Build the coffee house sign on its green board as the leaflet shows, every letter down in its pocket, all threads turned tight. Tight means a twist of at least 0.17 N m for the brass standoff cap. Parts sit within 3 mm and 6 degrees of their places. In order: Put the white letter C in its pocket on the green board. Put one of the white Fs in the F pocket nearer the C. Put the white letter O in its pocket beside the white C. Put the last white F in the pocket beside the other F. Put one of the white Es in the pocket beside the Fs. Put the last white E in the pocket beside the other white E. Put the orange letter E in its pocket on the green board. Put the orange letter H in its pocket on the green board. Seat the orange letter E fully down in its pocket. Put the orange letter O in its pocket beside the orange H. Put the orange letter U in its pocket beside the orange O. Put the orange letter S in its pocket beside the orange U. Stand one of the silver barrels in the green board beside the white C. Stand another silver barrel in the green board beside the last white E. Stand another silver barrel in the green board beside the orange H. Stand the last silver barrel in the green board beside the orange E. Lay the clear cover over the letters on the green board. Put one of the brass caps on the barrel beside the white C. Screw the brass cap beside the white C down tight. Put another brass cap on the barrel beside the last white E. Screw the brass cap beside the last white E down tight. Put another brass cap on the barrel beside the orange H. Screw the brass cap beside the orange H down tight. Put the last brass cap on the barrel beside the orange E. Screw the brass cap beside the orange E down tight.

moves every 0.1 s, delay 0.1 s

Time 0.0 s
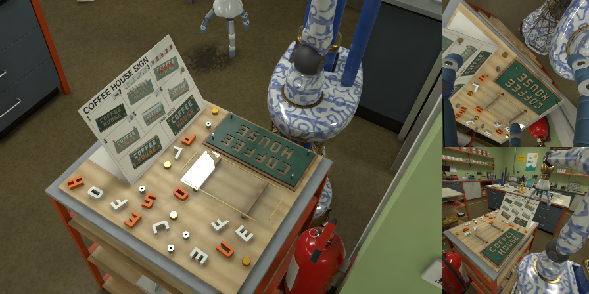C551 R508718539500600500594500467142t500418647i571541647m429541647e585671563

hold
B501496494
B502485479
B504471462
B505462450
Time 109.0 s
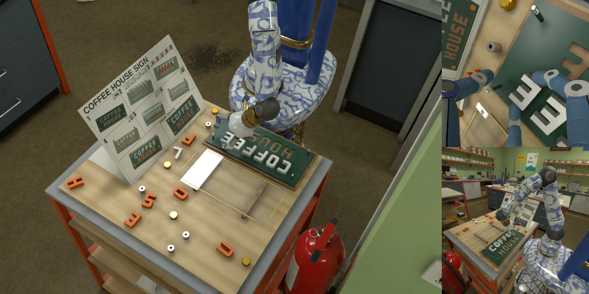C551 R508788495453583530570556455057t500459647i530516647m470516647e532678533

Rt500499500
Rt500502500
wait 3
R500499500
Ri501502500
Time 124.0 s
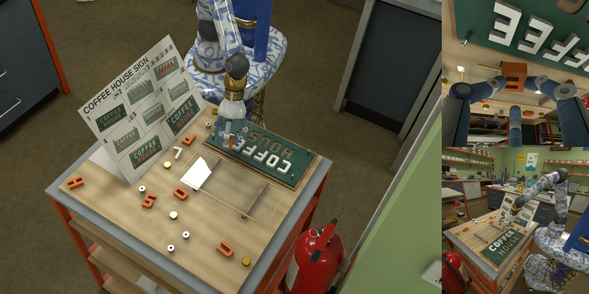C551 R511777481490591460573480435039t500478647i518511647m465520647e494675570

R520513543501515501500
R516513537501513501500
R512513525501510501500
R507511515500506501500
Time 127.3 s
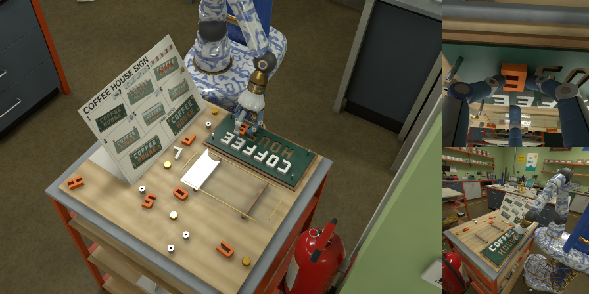C551 R523788502475591467552484416041t500476647i519512647m466520647e503675570

R498495502m504497500
R495489504i500500499m504497500
R489484510501502500500m504497500
R481482517501504500500m504498500
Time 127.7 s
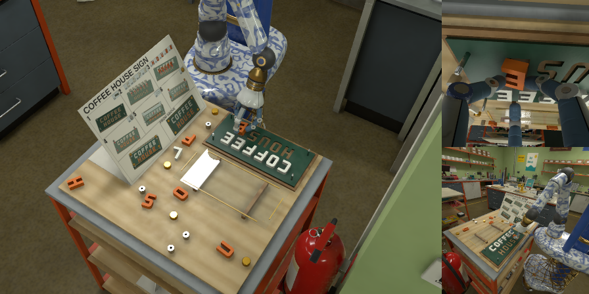C551 R521785503475591467552484416037t500477647i519512646m470517647e502674572

R476481521500505500500m505498500
R475482522500505500500t500499500i500499500m504498500
R479485519500505501500t500495500i504502501
R484490514501504501500t500496500
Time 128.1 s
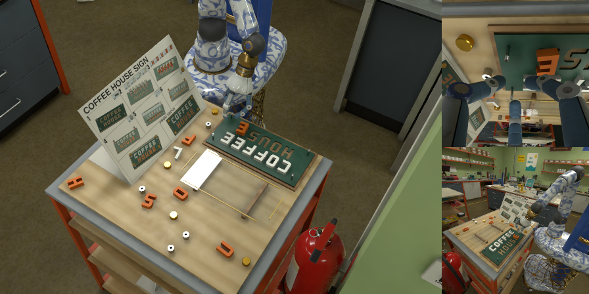C551 R511777512473591468546483413034t500476647i519512646m475514647e500671588

R490494508
R496497503i502500500
R499499501
hold
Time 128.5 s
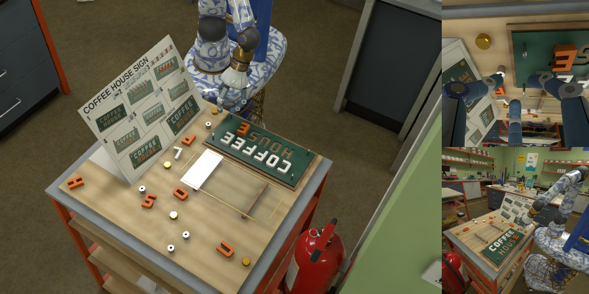C551 R508775515472591470544484412039t500473647i523514647m476514647e500670595

hold
B499498500
B495491500
B489481499
B484472499
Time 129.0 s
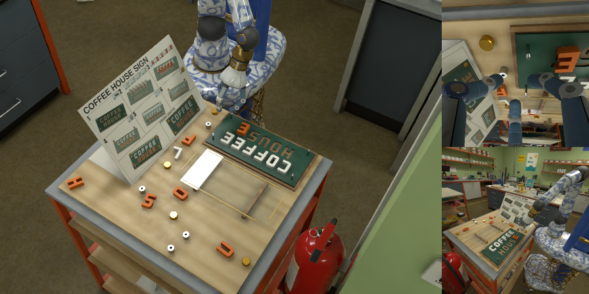C551 R506775517471591470544485411039t500473647i523514647m476514647e499670597

B481467499
B480464498
B481465498
B483469499
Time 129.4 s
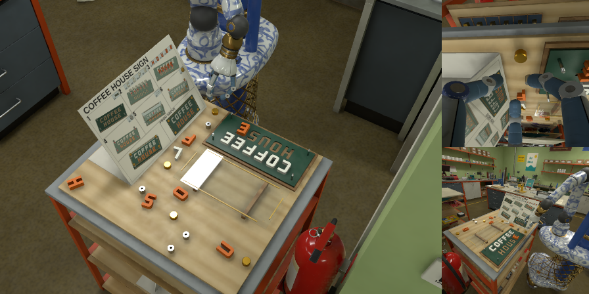C551 R498775533471591470543485411039t500473647i523514647m476514647e492670611

B486476499
B491484499
B496493501
B499497505
